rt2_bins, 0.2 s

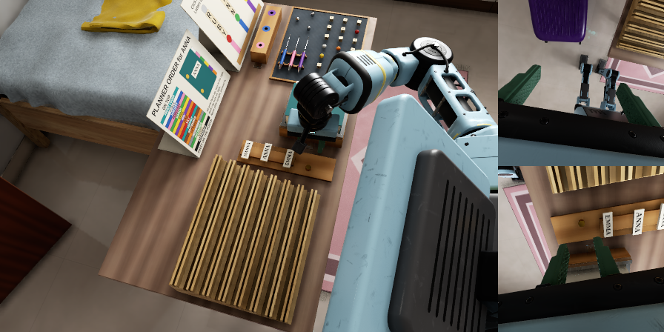R 424 -343 134, 0 1 -100, 100 8 0, 36. L 370 225 389, 0 0 -100, 0 -100 0, 110. Base. Camera 356 151 1036, 20 -40 -89, -95 -29 -9

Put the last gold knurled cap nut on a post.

0 128 129 117 127 126 208 171 128 128 128 128 128 128 0 128 128 128
